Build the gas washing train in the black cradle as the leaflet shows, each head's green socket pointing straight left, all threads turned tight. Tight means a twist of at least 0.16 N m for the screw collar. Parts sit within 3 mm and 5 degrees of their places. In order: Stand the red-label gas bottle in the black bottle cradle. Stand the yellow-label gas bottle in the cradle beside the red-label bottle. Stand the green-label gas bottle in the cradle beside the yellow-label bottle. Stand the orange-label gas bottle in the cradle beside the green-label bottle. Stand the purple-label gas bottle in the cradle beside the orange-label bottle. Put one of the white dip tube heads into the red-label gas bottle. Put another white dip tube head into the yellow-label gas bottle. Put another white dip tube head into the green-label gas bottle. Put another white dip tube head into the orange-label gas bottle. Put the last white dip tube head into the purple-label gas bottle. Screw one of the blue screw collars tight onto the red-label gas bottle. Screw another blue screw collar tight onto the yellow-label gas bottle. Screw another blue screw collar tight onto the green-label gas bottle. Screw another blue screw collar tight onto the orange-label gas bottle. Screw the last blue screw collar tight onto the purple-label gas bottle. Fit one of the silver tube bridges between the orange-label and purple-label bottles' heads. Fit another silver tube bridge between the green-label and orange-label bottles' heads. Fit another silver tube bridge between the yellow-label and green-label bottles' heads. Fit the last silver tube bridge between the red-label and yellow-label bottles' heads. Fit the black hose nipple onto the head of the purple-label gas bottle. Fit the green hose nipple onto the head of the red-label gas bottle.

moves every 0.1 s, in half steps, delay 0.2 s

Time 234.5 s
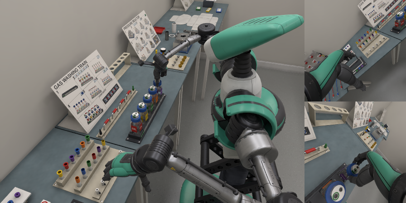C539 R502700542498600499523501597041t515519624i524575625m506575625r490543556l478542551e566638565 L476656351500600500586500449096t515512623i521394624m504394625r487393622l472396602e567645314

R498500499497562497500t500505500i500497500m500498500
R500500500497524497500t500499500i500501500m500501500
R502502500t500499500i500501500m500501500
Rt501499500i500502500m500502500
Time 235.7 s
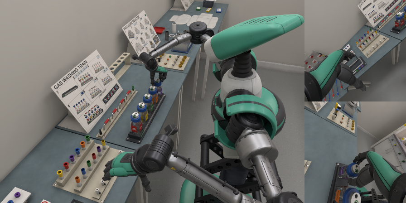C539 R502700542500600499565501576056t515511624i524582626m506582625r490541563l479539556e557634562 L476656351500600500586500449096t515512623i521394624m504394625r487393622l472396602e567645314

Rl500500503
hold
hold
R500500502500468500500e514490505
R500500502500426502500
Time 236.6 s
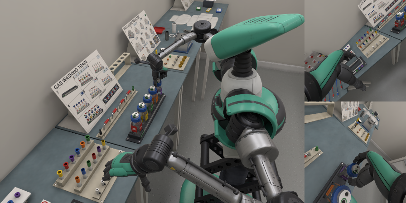C539 R502700542500600498509502600056t515511624i524582626m506582625r490540566l478539559e568634566 L476656351500600500586500449096t515512623i521394624m504394625r487393622l472396602e567644314

R502500500502384501500
R500498502500384502500
R500498502500384502500e624552492
R500496502499386502500
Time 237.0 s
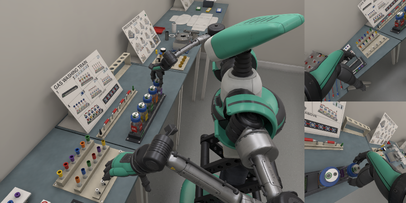C539 R502700542500600498435502576056t515511624i524582626m506582625r490540566l478539559e590642569 L476656351500600500586500449096t515512623i521394624m504394625r487393622l472396602e567644314

R500498502499390504500
R499496504499394504500
R499500504499398502500
R499500504499400502500
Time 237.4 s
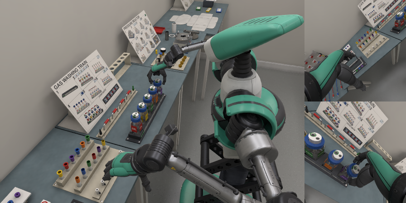C539 R502700542500600499400500509056t515511624i524582626m506582625r490540566l478539559e607649567 L476656351500600500586500449096t515512623i521394624m504394625r487393622l472396602e567645314

R499498502499400502500
R499498502499396502500
R499498502499392502500
R499500502499388502500
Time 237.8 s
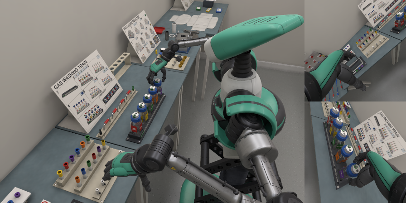C539 R502700542500600499418500443056t515511624i524582626m506582625r490540566l478539559e603647568 L476656351500600500586500449096t515512623i521394624m504394625r487393622l472396602e567645314

R499500502500384502500e399464508
R498498500500384502500
R498498500500384502500e391462492
R500502498500384500500
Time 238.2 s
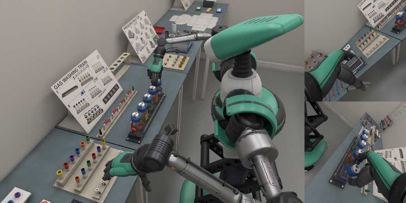C539 R502700543499600499482499402056t515511624i524582626m506582625r490540566l478539559e585640569 L476656351500600500586500449096t515512623i521394624m504394625r487393622l472396602e567644314

R498500500502384501500
R498500499502384501500e408480471
R500500500502392501500
R502500500502428500500
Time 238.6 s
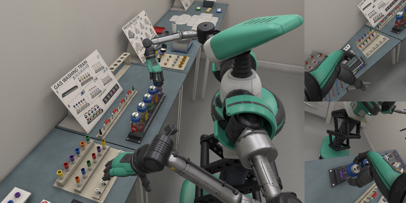C539 R502700543499600498558499418056t515511624i524582626m506582625r490540566l478539559e565636565 L476656351500600500586500449096t515512623i521394624m504394625r487393622l472396602e567645314

hold
R500500502502494500500
Rt500503500i500497500m500497500
R500500500t500505500i500495500m500495500
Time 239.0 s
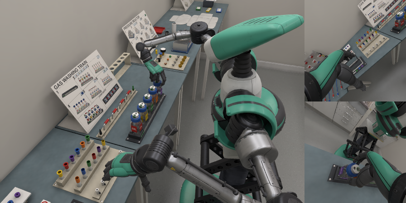C539 R502700543499600498581499441056t515511624i524582626m506582625r490540566l478539559e559635563 L476656351500600500586500449096t515512623i521394624m504394625r487393622l472396602e567645314

hold
Rt500504500i500495500m500495500
Rt500504500i500498500m500495500
Rt500504500i500500499
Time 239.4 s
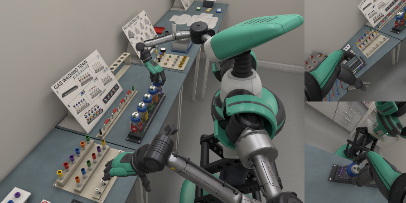C539 R502700543500600498581499441046t515516624i524577626m506577625r490540566l478539559e559635563 L476656351500600500586500449096t515512623i521394624m504394625r487393622l472396602e567645314

Rt500505499i500496499m500498499l501500500
Rt501517497i499490498m500493498r500500498l501500498
Rt502528493i499484497m500487496r500500497
Rt502530492i498484497m500485496l501500497
Rt503531491i498483496m500484495r500500497
Rr500500497l501500498
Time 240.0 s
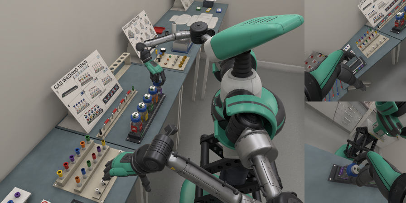C539 R502700543500600498581499441041t515519624i524575625m506575625r490540563l479539557e559635563 L476656351500600500586500449096t515512623i521394624m504394625r487393622l472396602e567645314

Ri498483497l500500498
Rr500500497l500500498
hold
Rr500501497l500501498
R500500500500524500500
R500500502500568500500e539504517
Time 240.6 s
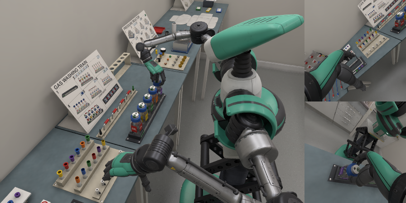C539 R502700543500600498581499441040t515519624i524575626m506575625r490540559l479540554e559635562 L476656351500600500586500449096t515512623i521394624m504394625r487393622l472396602e567645314

R502500501500602500500r500501498l500501498
R502500501498616499500
R502500501498618499500
R500500502498620499500r499502499l500501500
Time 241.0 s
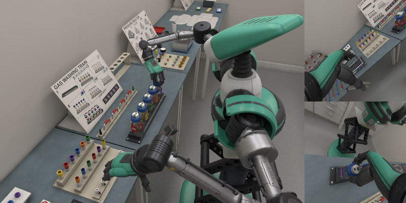C539 R502700543500600499544500410040t515519624i524575626m506575625r490541557l478541552e571637567 L476656351500600500586500449096t515512623i521394624m504394625r487393622l472396602e567645314

R502500500500620500500
R502500500500618500500
R502500501498616500500
R500500500498612500500e589534486
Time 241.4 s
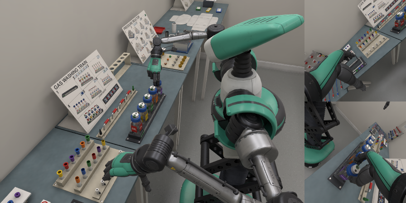C539 R502700542500600499465500406040t515519624i524575626m506575625r490543556l478542551e592643569 L476656351500600500586500449096t515512623i521394624m504394625r487393622l472396602e567645314

R500500500498608500500
R500502498500604500500
R500500498500600500500e530516488
R500500498500598498500
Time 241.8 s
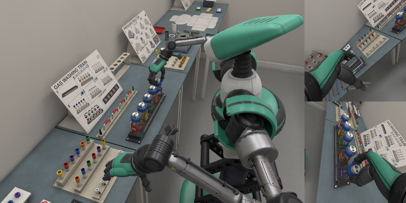C539 R502700542500600499410499457040t515519624i524575626m506575625r490543556l478542551e607648567 L476656351500600500586500449096t515512623i521394624m504394625r487393622l472396602e567645314

R500500500500598498500
R500502500500604498500
R500502498500612500500
R498500499500616498500
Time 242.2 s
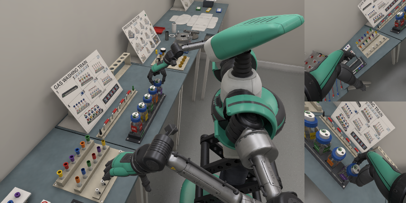C539 R502700542500600498403500522040t515519624i524575626m506575625r490543556l478542551e605648567 L476656351500600500586500449096t515512623i521394624m504394625r487393622l472396602e567645314

R498500500500618498500
R498500500501606498500e374456498
R498500499501586498500
R500500500501568496500
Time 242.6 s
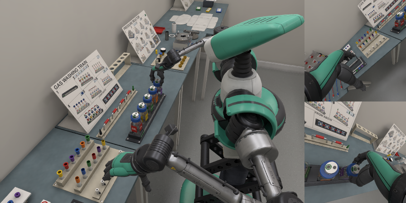C539 R502700542498600498447501585040t515519624i524575626m506575625r490543556l478542551e584640569 L476656351500600500586500449096t515512623i521394624m504394625r487393622l472396602e567645314

R500500500499560496500
R500500500500558498500t505531491
R500502500500560498500e444486483
R500502500500560498500
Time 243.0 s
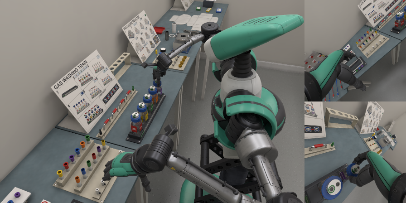C539 R502700542499600499492501600040t514519624i524574626m506575625r490543556l478542551e571637567 L476656351500600500586500449096t515512623i521394624m504394625r487393622l472396602e567645314

R500500500498560499500
R500502500498558499500
R500502500498560499500t510531491i497483496
R500502500500552498500e472494488
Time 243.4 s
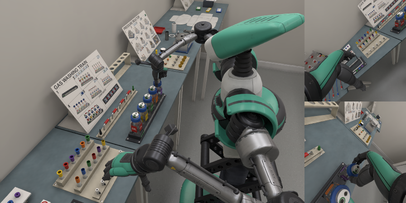C539 R502701542499600499532502595040t512519624i525574626m507575625r490543556l478542551e562636564 L476656351500600500586500449096t515512623i521394624m504394625r487393622l472396602e568644314

R500500500500496500500t515531491m498483495
hold
Rt520531491m498482495
hold
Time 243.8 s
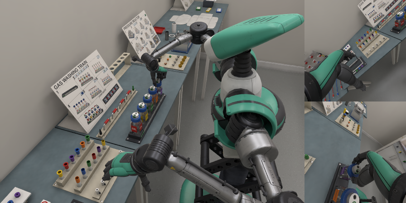C539 R501701543500600499545501589040t509520624i525573625m507576625r490543556l478542551e560635563 L476657351500600500586500449096t515512623i521394624m504394625r487393622l472396602e567644314

hold
Rt513528493i497486497m499486496
Rt506512498i498494499m499494499
Rt500499500i500501500m500500501
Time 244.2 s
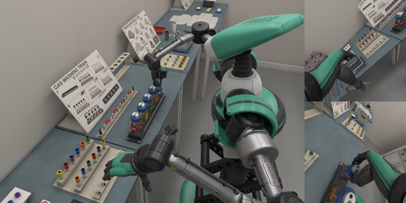C539 R502701542499600499543501590040t511519624i525573625m507576625r490543556l478542551e561635563 L476656351500600500586500449096t515512623i521394624m504394625r487393622l472396602e567644314

Rt500499500i500501500m500501500
Rt501499500i500502500m500502500
Rt501498500i500502500m500502499 L500500500
Rt502496500i500504500m500504500
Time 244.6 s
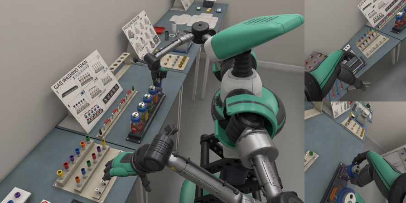C539 R501701543499600499544501590045t510517624i526576626m507578625r490543556l478542551e561635563 L476656351500600500586500449096t515512623i521394624m504394625r487393622l472396602e567644314

Rt503491500i499509500m500508500r500499502l500500503
Rt504494500i498507500m500506500r500498506l501498505
Ri498504500m500503500r500499504l501497506
Rt502500500m500499500r500498506l501498503
Rr500499505l500500502
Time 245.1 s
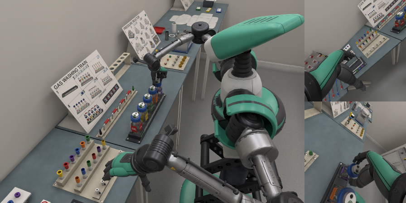C539 R502701542499600499544502590060t513510624i524584626m507585625r490541560l478541555e560635563 L476656351500600500586500449096t515512623i521394624m504394625r487393622l472396602e567644314

Rl500500502
hold
Rr500500501
Rl501500501
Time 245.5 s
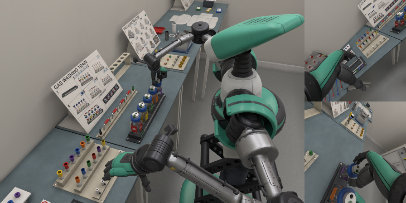C539 R501701543499600499544502590059t514510624i524584626m507584625r490540565l478540558e560635563 L476656351500600500586500449096t515512623i521394624m504394625r487393622l472396602e567644314

R500490500500496500500t501505500i500496500m500496500
R496468501500488500500t501511500i500490500m500490500
R487454505500474500500t501512500i500488500m500488500
R466458514500452500500t500511500i500488500m500489500
R448476523500434500500t500505499i500497499m500497499
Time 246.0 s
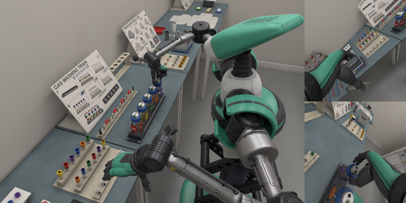C539 R500696543499600499536502593042t515519624i524575626m507575625r490540566l479540559e562634563 L476656351500600500586500449096t515512623i521394624m504394625r487393622l472396602e567644314

R435502528500426500500t500498500i500498500m500499500
R431524527502426501500t500501500i500498500m500498500
R430536524502426501500t500507499i499495499m500495499r500500499
R428538516500424502500t500499500i500499500m500499500r501500500
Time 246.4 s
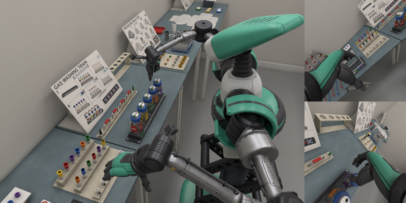C539 R489695548500600498490502599033t515522624i524570625m507571625r490540566l479540559e565634565 L476656351500600500586500449096t515512623i521394624m504394625r487393622l472396602e567644314

R426536508500424502500t500501500i500499500m500499500r500500501e502508501
R426536502500424502500t501509498i500495499m500495499r500500499l500500499e496508499
R426536493501424504500t500499500i500501500m500501500r499500500l500499500e489508497
R427542489499426502500t500507499i500497499m500497499r500500499l500500499e482510494
